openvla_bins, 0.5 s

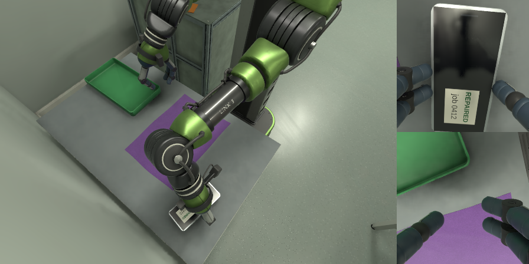R -127 -164 685, 0 49 87, 82 -50 28, 37, tips 0 -28 145, 12 27 147, -12 27 147. L -11 191 552, -1 49 87, 66 66 -36, 59, tips 0 38 145, 12 -38 147, -12 -37 147. Base. Camera 619, 0 -49 -87

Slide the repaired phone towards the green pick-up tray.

128 128 128 128 128 128 76 128 128 128 128 128 128 128 128 128 118 56 166 127 184 227 90 128 128 128 128 128 128 128 128 128 128 128 128
